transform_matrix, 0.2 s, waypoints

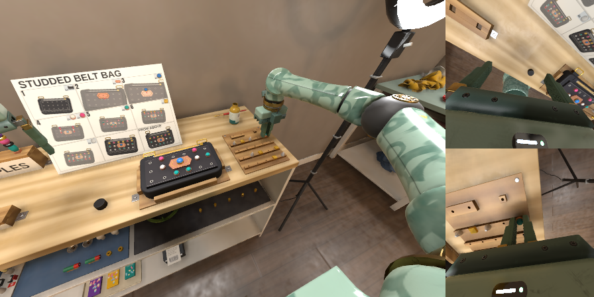R 596 -385 869, 0 1 -100, -1 -100 -1, 14. L 563 309 1020, 0 0 -100, 35 -94 0, 110. Base. Camera 184 -30 1281, 67 -27 -70, -37 -93 0
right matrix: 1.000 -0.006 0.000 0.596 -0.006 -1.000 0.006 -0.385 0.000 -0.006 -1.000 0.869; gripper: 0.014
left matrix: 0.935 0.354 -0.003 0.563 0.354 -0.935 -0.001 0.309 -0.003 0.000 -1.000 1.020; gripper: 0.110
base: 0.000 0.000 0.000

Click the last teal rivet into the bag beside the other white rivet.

right matrix: 1.000 -0.006 0.002 0.596 -0.006 -1.000 0.006 -0.385 0.002 -0.006 -1.000 0.882; gripper: 0.007
left matrix: 0.935 0.354 -0.003 0.563 0.354 -0.935 -0.001 0.309 -0.003 0.000 -1.000 1.021
